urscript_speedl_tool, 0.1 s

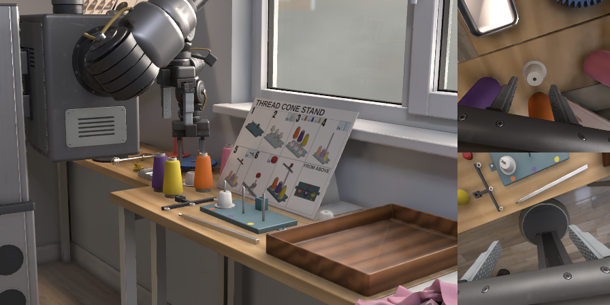R -122 212 1525, 0 100 0, 49 0 -87, 110. L -114 402 1938, 0 100 0, 99 0 12, 52. Base. Camera 482, 0 19 98, 100 -1 0

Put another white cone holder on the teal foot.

speedl(in_tool([0.000, 0.000, 0.000, 0.00, 0.00, 0.00]), a=5) # right
rq_move(0) # right
speedl(in_tool([-0.004, 0.004, 0.031, 0.00, 0.00, 0.00]), a=5) # left
rq_move(135) # left
set_base([0.000, 0.000, 0.00])
